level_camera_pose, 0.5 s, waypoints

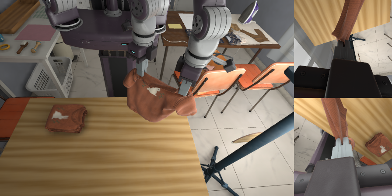R 8 375 426, 1 100 0, -62 0 -79, 3. L 152 371 339, 0 100 0, 43 0 90, 2. Base. Camera 1528, 6 78 63, 100 -8 0
R502594357501600500438500421003 L538593335500600500543500590002 B500500500

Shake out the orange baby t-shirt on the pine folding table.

R511597364500600501415501448002 L540595332500600500564500577000
